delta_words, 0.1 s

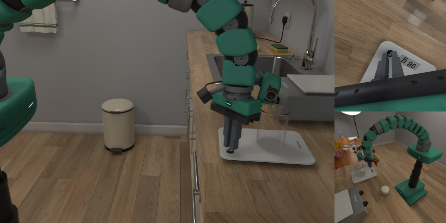R 157 375 701, -1 100 0, -60 -1 80, 9. Camera 417, 0 39 92, 100 -1 0

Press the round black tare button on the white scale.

R down 5 tipaway 0 close 8
